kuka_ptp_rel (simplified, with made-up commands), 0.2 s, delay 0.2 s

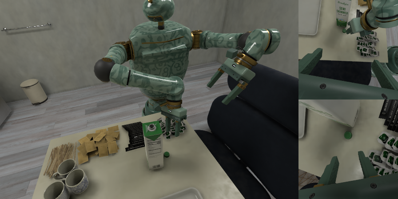R joints 109 24 -111 102 -133 92 -60, 542 -115 108, 28 -16 -95, -89 -42 -20, 44. L joints 108 25 -79 71 -94 100 -81, 584 51 305, -8 -55 -83, -99 15 0, 110. Torso joints 241. Camera 985 -316 633, -80 19 -57, 28 96 -8

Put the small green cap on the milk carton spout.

R: PTP_REL {A1 -0.54, A2 -4.02, A3 -3.54, A4 -5.40, A5 -0.18, A6 1.74, A7 -2.89}
L: PTP_REL {A1 -0.02, A2 -0.08, A3 -0.04, A4 -0.26, A5 0.02, A6 0.06, A7 -0.21}
